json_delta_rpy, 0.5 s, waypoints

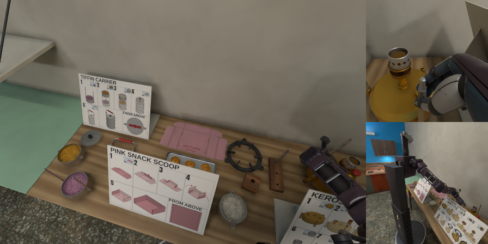R 355 -608 179, 43 -44 -79, -71 -71 2, 6, tips 13 29 104, 21 47 106, 5 48 106, -9 36 47, -18 35 42. Base. Camera 125 -10 818, 62 -5 -78, -8 -100 0

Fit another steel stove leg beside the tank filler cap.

{"arm": {"position": {"x": 0.1, "y": -0.1, "z": -0.3}, "grip": 0.37, "thumb": {"thumb_x": -0.1, "thumb_y": -10.4, "thumb_z": 0.0}, "index": {"index_x": -1.1, "index_y": 13.0, "index_z": 0.0}, "middle": {"middle_x": 0.0, "middle_y": 12.0, "middle_z": -0.2}, "ring": {"ring_x": 0.0, "ring_y": -1.7, "ring_z": 4.7}, "little": {"little_x": 0.1, "little_y": -1.2, "little_z": 4.2}}, "base": {"forward": -0.1, "left": -0.1, "turn_left": 0.0}}
